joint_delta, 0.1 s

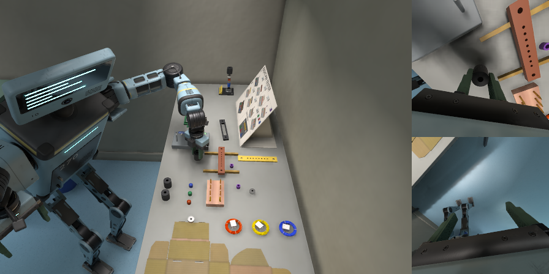R joints 33 116 23 125 126 -94 41, 341 -364 277, 0 0 -100, 0 -100 0, 110. L joints 133 59 -110 107 94 -79 121, 498 324 59, 0 0 -100, 96 -27 0, 33. Torso joints 358. Base. Camera 968 -504 983, -35 68 -65, 89 45 0

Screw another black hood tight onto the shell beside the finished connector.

L527530514521515464545496 B500500500
